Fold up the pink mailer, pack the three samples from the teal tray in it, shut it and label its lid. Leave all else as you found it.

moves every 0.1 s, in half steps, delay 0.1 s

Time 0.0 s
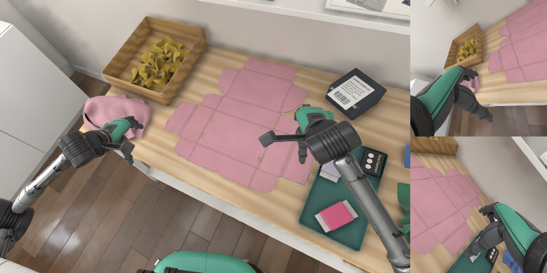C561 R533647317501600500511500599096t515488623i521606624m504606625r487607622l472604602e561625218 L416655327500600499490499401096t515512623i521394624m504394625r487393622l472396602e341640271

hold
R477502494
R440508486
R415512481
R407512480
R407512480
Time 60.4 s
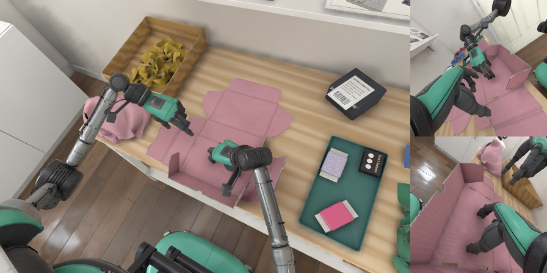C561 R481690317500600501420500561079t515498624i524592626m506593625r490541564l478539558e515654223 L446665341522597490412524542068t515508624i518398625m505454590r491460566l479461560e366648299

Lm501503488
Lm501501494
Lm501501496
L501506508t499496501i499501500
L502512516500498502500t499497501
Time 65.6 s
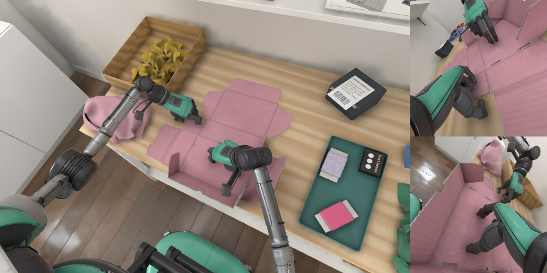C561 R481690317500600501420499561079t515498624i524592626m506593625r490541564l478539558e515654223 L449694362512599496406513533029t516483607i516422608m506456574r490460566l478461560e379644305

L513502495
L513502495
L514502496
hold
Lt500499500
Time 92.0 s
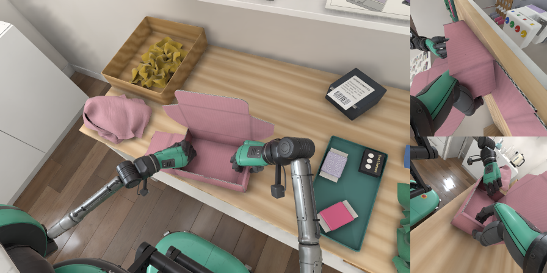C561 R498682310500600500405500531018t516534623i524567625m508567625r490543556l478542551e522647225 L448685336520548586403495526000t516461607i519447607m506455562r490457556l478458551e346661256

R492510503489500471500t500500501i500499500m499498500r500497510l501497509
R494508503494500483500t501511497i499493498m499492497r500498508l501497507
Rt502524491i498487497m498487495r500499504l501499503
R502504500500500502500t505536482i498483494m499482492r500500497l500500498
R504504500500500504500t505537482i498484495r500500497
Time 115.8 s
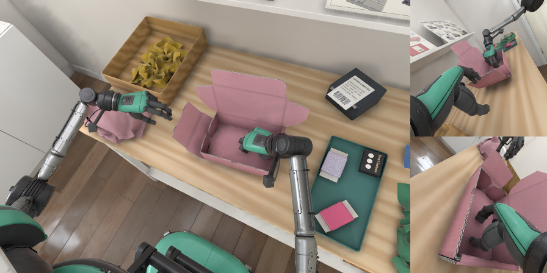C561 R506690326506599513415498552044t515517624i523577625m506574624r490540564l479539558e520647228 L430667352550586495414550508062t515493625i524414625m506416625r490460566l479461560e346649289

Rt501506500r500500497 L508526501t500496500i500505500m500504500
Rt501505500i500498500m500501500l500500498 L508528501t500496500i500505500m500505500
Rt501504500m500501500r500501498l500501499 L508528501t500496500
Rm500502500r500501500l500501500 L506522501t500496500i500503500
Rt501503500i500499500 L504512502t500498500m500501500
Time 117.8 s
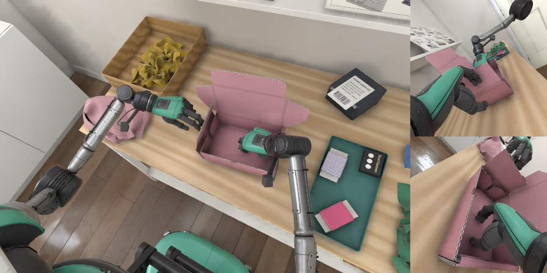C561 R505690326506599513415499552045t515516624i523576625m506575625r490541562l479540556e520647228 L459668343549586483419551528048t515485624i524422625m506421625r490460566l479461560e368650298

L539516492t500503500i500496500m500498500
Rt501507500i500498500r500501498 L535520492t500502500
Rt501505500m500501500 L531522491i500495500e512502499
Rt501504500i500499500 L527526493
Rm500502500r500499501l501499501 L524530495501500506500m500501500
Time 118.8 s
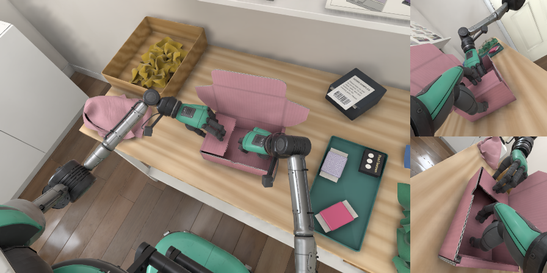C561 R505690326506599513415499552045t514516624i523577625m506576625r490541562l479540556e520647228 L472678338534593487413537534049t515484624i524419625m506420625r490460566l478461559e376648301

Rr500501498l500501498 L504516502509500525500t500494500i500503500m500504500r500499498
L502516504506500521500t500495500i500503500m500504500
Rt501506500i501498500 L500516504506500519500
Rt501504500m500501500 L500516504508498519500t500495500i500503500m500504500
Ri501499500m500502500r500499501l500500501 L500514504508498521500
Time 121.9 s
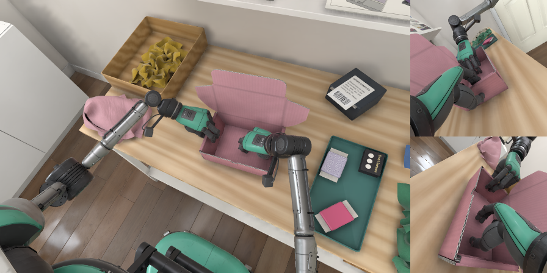C561 R505690326506599513415499552044t515516624i523577625m506574625r490541562l479540556e520647228 L468682340529595489411531534014t515464623i524435625m506435626r490459560l478460555e374649300

Rt501507500 L500496504
Rt501506500r500501498 L500492504500500496500t502481493i498512496m500513494r500500499l500499499
Rt501505500i500498500m500501500 Lt502480492i499514496m500515494
Rt500504500 L500492504498500496500t503478491
Rt500503500m500502500r500499501l500499501 Lt503477490i498515495m499516493r499499499
Ri500499500r500499502l500499502
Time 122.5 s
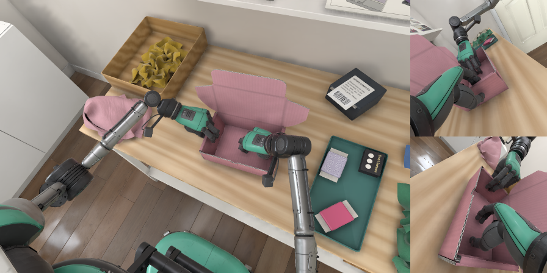C561 R505690326506599513415499552044t515517624i523577625m506575625r490542560l479541554e520647228 L467682340530595488411532534013t516464623i524435626m507435626r490459559l478459554e373649300

Rr500499503 Lt503475489i497515495l501500499
Rt501505500i500498500m500499500r500500502
Rt501507500i500497500r500501500 Lt503473488i498516494m498517492r500500499
Rm500498500r500501498l500501498 L502492504502500504500
Rr500500497 L504492504506500515500t504472486i498518493m499518491r500500499l500499499
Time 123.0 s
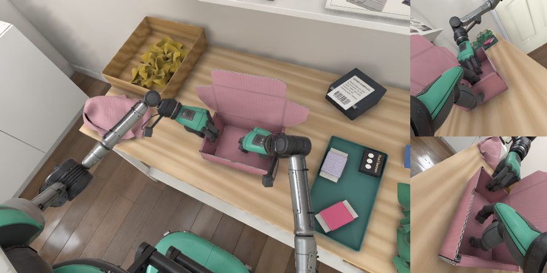C561 R505690326506599513415499552044t515516624i523577625m506574625r490541562l478540556e520647228 L467682340529595489411531534013t515464623i523436625m505436626r490458558l479459553e373649300

Rt501506500r500500497 L506492503511500523500t504471485m500519491
Rt501505500i500498500m500501500r500500499 L506494503511500527500t504469485r500499499
Rt501504500 L506496503511500527500t504468484i498518493
Rt501503500r500500502l501500501 L504496504511500529500t504467482r500499499l500500499
Ri500499500m500501500l501499502 L504496504511498525500t505465481m499518491
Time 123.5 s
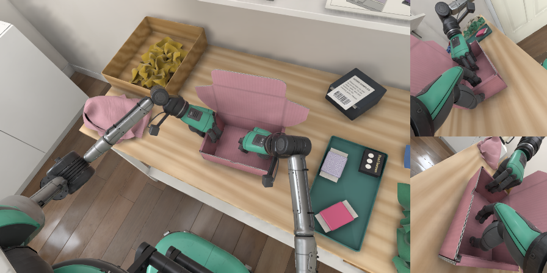C561 R505690326506599513415499552044t515517624i523577625m506575625r490541560l478540554e520647228 L468682340507600498407507536013t516465624i524437625m506437625r490457557l478458552e377644305

Rr500500502 L500498504
Ri500498500
Rt501505500m500499500
Ri500497500r500500499
Rt501506500l500501499
hold
Rt501505500 L496498504498500498500
L495498507495502489500
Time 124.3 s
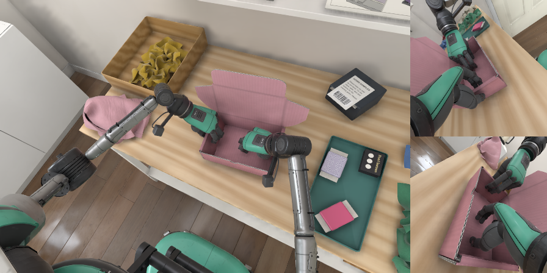C561 R506690326506599513415498552044t515517624i523577625m506574625r490541561l479540555e520647228 L468682340502600500406502535013t516465624i524438624m507437625r490457556l478458551e378644305

Rt501504500i500498500m500501500 L495496507492502479500
L495494507489500475500
Rt501503500 L495494507492500479500
Rt501504500r500500501l500499501 L499494506496500486500
Rt501505500m500499500
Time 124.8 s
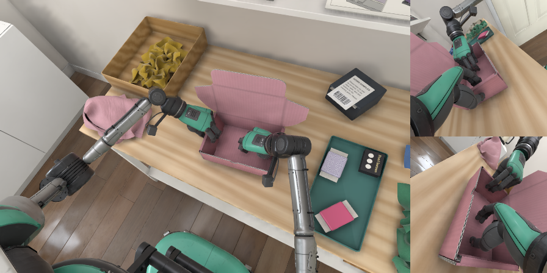C561 R505690326506599513415498552044t515517624i523577625m506575625r490541561l479540555e520647228 L468682340518598493409520535012t516464623i525437625m507437625r490457556l478458551e374647302

Rt501506500i500497500r499500500l501500500 L500492504
Rr500500499l500501499
Rr500500498
Rt501505500
Ri500498500 L500502502500500500500
hold
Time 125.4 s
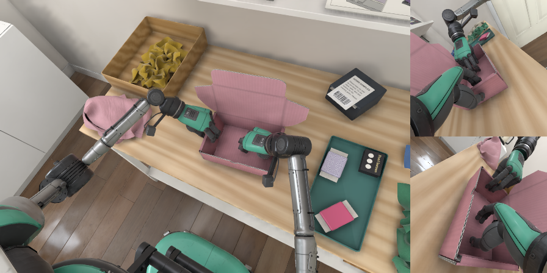C561 R505690326506599513415498552044t515517624i523577625m506574625r490541560l478541555e520647228 L467682340519598493409520535012t516463623i525437625m507437625r490457556l478458551e374647302

hold
hold
L502502502
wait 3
Rt501504500r500500501 L502498504500500502500
Rm500501500 L502494504500500504500t503470484i497517494m498517492r500500499
Rl501499501 L504494504501500506500t502474488i497514495m498514494
Rt501503500r500500501 L504496504501500506500t501481493i498510497m499510496
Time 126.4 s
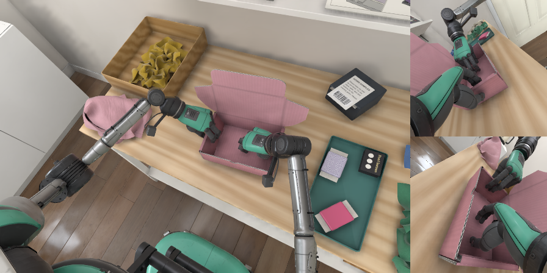C561 R505690326506599513415498552044t514517624i523577625m506575625r490541560l478541555e520647228 L468682340517598494408519535012t516464623i525437625m506437625r490457556l478458551e375646303

Rt501504500 L504496502503500506500t501493498i499503499m501504499
Rt501505500m500499500 L504498502503500506500t501500500i501499500m501499500r500500501
Rt501506500i500497500r500500499l500501499 L504500502503500506500t501500499i501498500m501498500
L504502502501500506500i500499500m500499500
Rr500501498 L504504502503500510500
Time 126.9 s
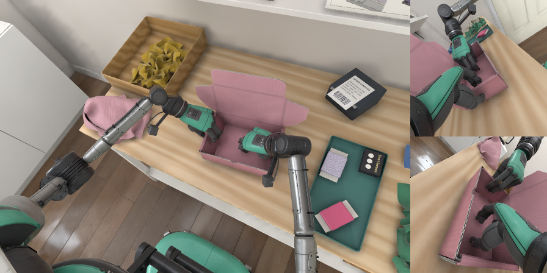C561 R505690326506599513415498552044t514517624i523577625m506574625r490541561l479540555e520647228 L468681340512599496407513536018t516468624i525434625m507434626r490457557l478458551e376645304

R502528498t501505500l500500499 L504508502505500513500t500501500i500497500m500497500
Rt501504500i501498500 L508514499509500523500t500502499i500496499m500496499
Rm500501500r500500501 L510520499509500531500t500503499i500495499m500495499
Rl501500501 L512522499512500535500t500507500i500496500m500497499r500502504l500501501
Rt501503501 L510520499512500535500t499507501i499497501m500498500r500501504l501502505
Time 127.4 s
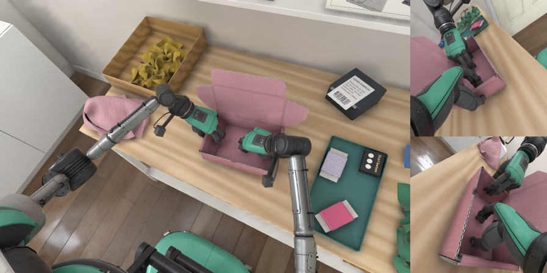C561 R505690326506599513415498552044t514517624i523577625m506575625r490542560l478540554e520647228 L469684339494600502407493536026t516471623i525429624m507429625r490457557l478458551e382642307

Rr500499501 L506512501509500523500t500499501i499500501m499502500r500502508l501502508
Rt501504500 L502506504t500493500i499503500m499504500r500501505l501501506
Lt500492499r500501502l501500502
Li500503499r500500499
Lt500494498i500503499m500504499l500500498
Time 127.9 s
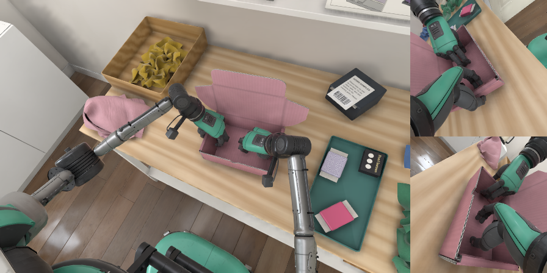C561 R505690326506599513415498552044t514517624i524577625m506575625r491541561l479540555e520647228 L469685339481598507409479535026t516471624i524429625m506430625r490459564l479461558e386640308

Lt500493498i500503499m500504499r500500498
Rt501505500m500499500 L500502504t500492498i499503500m500505499
Rr499501499 Lt500491498
Lt501490498i499503500
L498502504t501488497i500504499m500507498r500500499l501499499
Lt501487497i500505499
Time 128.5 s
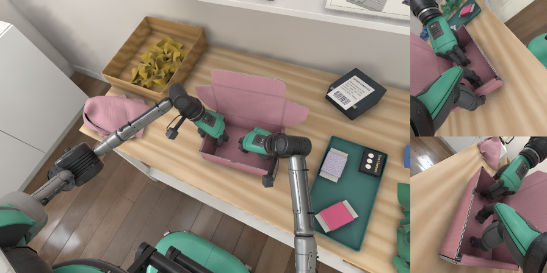C561 R505690326506599513415498552043t514517624i524577625m506574625r490541561l479540555e520647228 L469685339481598507409479536023t516470624i523431625m506431625r490459562l478461556e386640308

Rt501504500m500501500 Lt501486496i500506499m500509497r500500498
Rt501503501 Lt501485496i499507499l500500499
Ri500498501r500500501 Lt501484495m499510497
Rl500499501 L498504504t501482494i499508498m499511496
hold
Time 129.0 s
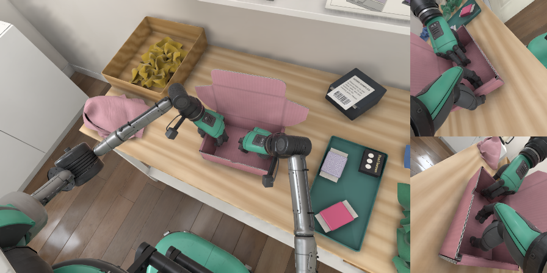C561 R505690326506599513415498552044t514517624i523577625m506575625r490541561l479540555e520647228 L469685339481598507409479536022t515469624i523432625m506431625r490458561l479460555e385640308

Rt501502500i500499500 L499504506500500498500t502480493i499509497m500513495r500500499
Rr500499501 L495500507497500490500
Rm500501500l500500501 L493496507492498481500t502478492i499510497l500500499
Rt501501500r500499502 L491494509489498475500t502477491m499513495r500501499
Ri500499500 L489492509489500473500t502475490r500501499
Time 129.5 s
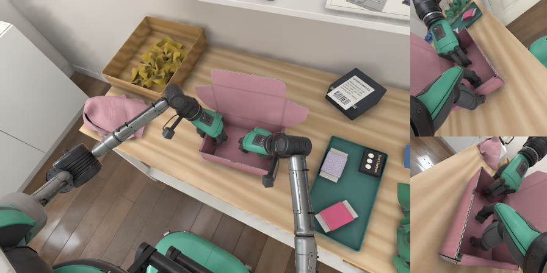C561 R505690326506599513415498552044t514518624i523577625m506576625r490540562l478539556e520647228 L469685339490599504407489536019t516468624i523435624m507435624r490457560l478460554e381642306

Rl501500501 L489492509489498471500t502474489i499509498m499511496r500501499l500499499
Rt501502500i500498500m500499500 L491490509487498471500t502474489i499510497m499512495
Rt501504500r500501499l501500500 L491490509487498471500t502474489i499512497m499514495
Rt501505500i500497500m500498500r500501498l500501498 L493490507487500473500
Rr500500497 L495490507492498481500t503473488i499514496m500516493r500501499
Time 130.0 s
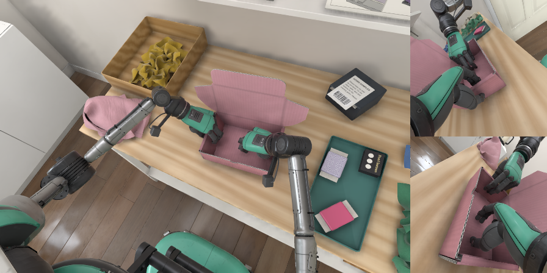C561 R505690326506599513415498552043t514518623i523577625m506575625r490541563l479539557e520647228 L467683340514599495408514536015t515465623i523435625m505435625r490457558l478459553e375646303

Rr500501497l500500498 Lt503471487i498515495m500517492l501500499
Rt501502500i500497500m500501500r500500499
Lt503469486i498516495m499518492r500500499
Rt501501500i500498500r500500501l500500501 Lt504468484i498516494m499518491
Rt501500501r500500502 Lt504467483i498517494m499519491r500500499
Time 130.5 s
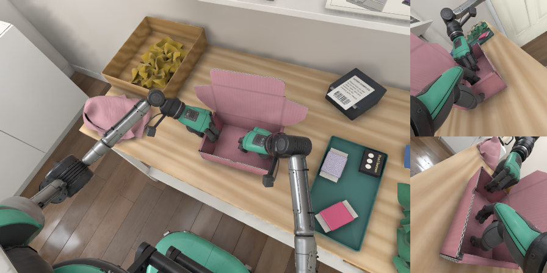C561 R505690326505599514415497552043t514519623i523578625m506575625r490541561l478540555e520647228 L467683340519598493409520535013t516464624i524436625m506436625r490457558l479459552e374647302

Rl501500502 Lt504466483
L502492504t504465482r500500499l500499499
Rr500500501 Lt504464481i497517494m499519490r500500498
hold
hold
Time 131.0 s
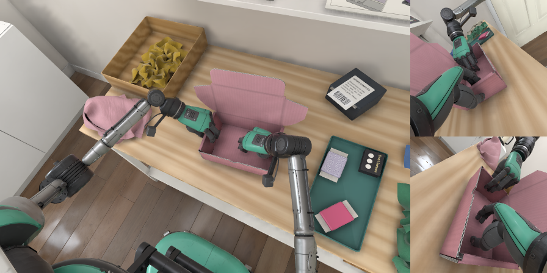C561 R505690326506599514415498552043t514519624i523578625m506575625r490541563l479540557e520647228 L467683340519598493409520535011t515464624i524438625m506438625r490456557l478458551e374647302

hold
Rm500501500
hold
Rr500500501l500500501 L502502502500500500500
hold
